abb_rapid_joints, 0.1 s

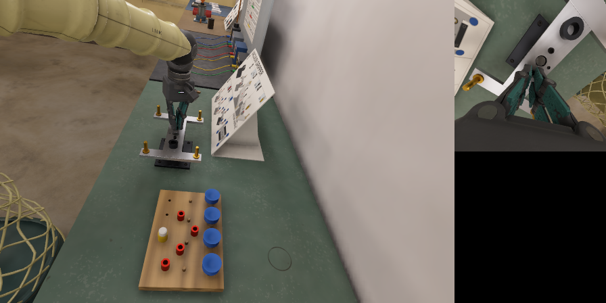R joints 122 13 57 89 -55 -70 -47, 760 78 958, -2 0 -100, -95 -30 2, 8. Torso joints 536. Camera 762 -584 1390, 21 75 -62, 98 -13 17
MoveAbsJ [122.3,12.6,56.9,89.3,-54.8,-69.6,-47.2], vmax, fine, tool0;
g_MoveTo 7.7;
Set_torso [536.0];

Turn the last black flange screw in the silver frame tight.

MoveAbsJ [125.2,10.0,52.2,88.4,-50.6,-66.7,-21.4], vmax, fine, tool0;
g_MoveTo 0.0;
